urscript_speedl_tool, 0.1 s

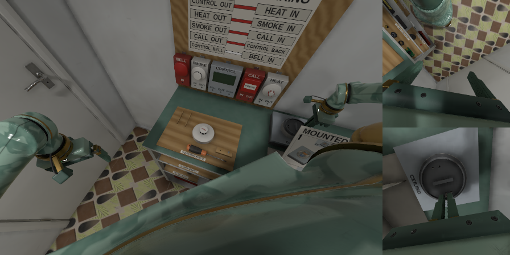R 566 572 379, 0 100 -1, 34 1 94, 8. L -341 462 149, 0 100 0, -92 0 -39, 110. Base. Camera 1513, 0 84 54, 100 0 0

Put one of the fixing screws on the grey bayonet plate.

speedl(in_tool([-0.001, -0.003, 0.022, 0.00, 0.00, 0.00]), a=5) # right
rq_move(255) # right
speedl(in_tool([0.000, 0.000, 0.000, 0.00, 0.00, 0.00]), a=5) # left
rq_move(0) # left
set_base([0.000, 0.000, 0.00])
